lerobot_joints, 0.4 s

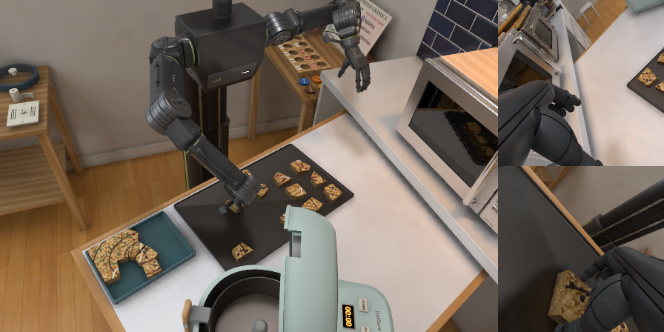R joints 95 27 -133 71 141 -80 -157, 473 -183 26, 1 20 -98, -100 6 0, 40, tips 13 3 105, 12 75 105, 5 37 62, -9 34 55, -18 33 50. L joints 152 87 -127 137 82 -80 51, 401 300 296, 0 -1 -100, -100 0 0, 81, tips 13 10 103, 18 -89 104, 3 -90 105, -11 -90 102, -24 -88 86. Torso joints 902. Base. Camera 1141 -608 991, -58 40 -71, 53 85 5
{"right_j1.pos": 94.7, "right_j2.pos": 27.4, "right_j3.pos": -132.5, "right_j4.pos": 71.3, "right_j5.pos": 140.9, "right_j6.pos": -80.2, "right_j7.pos": -157.3, "right_grip.pos": 50, "right_thumb_x.pos": 12.6, "right_thumb_y.pos": 3.0, "right_thumb_z.pos": 104.7, "right_index_x.pos": 12.4, "right_index_y.pos": 75.3, "right_index_z.pos": 105.4, "right_middle_x.pos": 5.3, "right_middle_y.pos": 36.9, "right_middle_z.pos": 62.4, "right_ring_x.pos": -8.7, "right_ring_y.pos": 33.6, "right_ring_z.pos": 55.4, "right_little_x.pos": -18.2, "right_little_y.pos": 32.8, "right_little_z.pos": 49.9, "left_j1.pos": 151.6, "left_j2.pos": 86.5, "left_j3.pos": -126.6, "left_j4.pos": 136.6, "left_j5.pos": 82.2, "left_j6.pos": -80.3, "left_j7.pos": 50.6, "left_grip.pos": 100, "left_thumb_x.pos": 12.7, "left_thumb_y.pos": 10.3, "left_thumb_z.pos": 103.3, "left_index_x.pos": 17.7, "left_index_y.pos": -89.0, "left_index_z.pos": 104.3, "left_middle_x.pos": 3.3, "left_middle_y.pos": -89.5, "left_middle_z.pos": 105.3, "left_ring_x.pos": -10.5, "left_ring_y.pos": -90.1, "left_ring_z.pos": 102.1, "left_little_x.pos": -23.7, "left_little_y.pos": -87.9, "left_little_z.pos": 85.7, "t1.pos": 902.2, "forward.pos": 0.0, "left.pos": 0.0, "turn_left.pos": 0.0}

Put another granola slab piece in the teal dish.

{"right_j1.pos": 94.7, "right_j2.pos": 27.4, "right_j3.pos": -132.5, "right_j4.pos": 71.3, "right_j5.pos": 140.9, "right_j6.pos": -80.2, "right_j7.pos": -157.3, "right_grip.pos": 37, "right_thumb_x.pos": 12.6, "right_thumb_y.pos": 9.6, "right_thumb_z.pos": 104.7, "right_index_x.pos": 12.5, "right_index_y.pos": 66.6, "right_index_z.pos": 105.4, "right_middle_x.pos": 5.4, "right_middle_y.pos": 36.9, "right_middle_z.pos": 62.5, "right_ring_x.pos": -8.8, "right_ring_y.pos": 33.6, "right_ring_z.pos": 55.4, "right_little_x.pos": -17.5, "right_little_y.pos": 32.5, "right_little_z.pos": 50.1, "left_j1.pos": 151.6, "left_j2.pos": 86.5, "left_j3.pos": -126.6, "left_j4.pos": 136.6, "left_j5.pos": 82.2, "left_j6.pos": -80.3, "left_j7.pos": 50.6, "left_grip.pos": 100, "left_thumb_x.pos": 12.6, "left_thumb_y.pos": 10.3, "left_thumb_z.pos": 103.3, "left_index_x.pos": 17.7, "left_index_y.pos": -89.0, "left_index_z.pos": 104.3, "left_middle_x.pos": 3.3, "left_middle_y.pos": -89.5, "left_middle_z.pos": 105.3, "left_ring_x.pos": -10.5, "left_ring_y.pos": -90.1, "left_ring_z.pos": 102.1, "left_little_x.pos": -23.7, "left_little_y.pos": -87.9, "left_little_z.pos": 85.7, "t1.pos": 902.2, "forward.pos": 0.1, "left.pos": -0.1, "turn_left.pos": 0.0}
